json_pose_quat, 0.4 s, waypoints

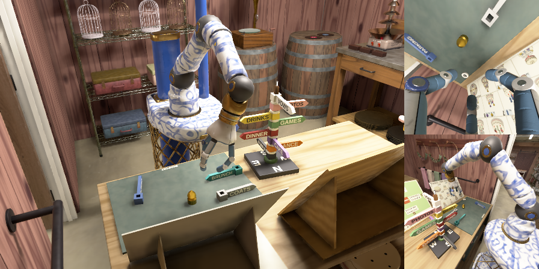R 602 -107 190, -1 -41 -91, 100 8 -5, 52, tips 0 -34 147, 29 17 147, -29 17 147. Base. Camera 1335 -412 731, -82 32 -48, 38 92 -4
{"arm": {"position": [0.602, -0.107, 0.190], "rotation": [0.138, 0.658, 0.723, -0.159], "gripper": 0.052, "thumb": [0.000, -0.034, 0.147], "index": [0.029, 0.017, 0.147], "middle": [-0.029, 0.017, 0.147]}, "base": [0.000, 0.000, 0.000]}

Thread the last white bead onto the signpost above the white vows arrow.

{"arm": {"position": [0.626, -0.188, 0.133], "rotation": [0.192, 0.459, 0.857, -0.133], "gripper": 0.053, "thumb": [0.000, -0.035, 0.147], "index": [0.030, 0.018, 0.147], "middle": [-0.030, 0.017, 0.147]}}
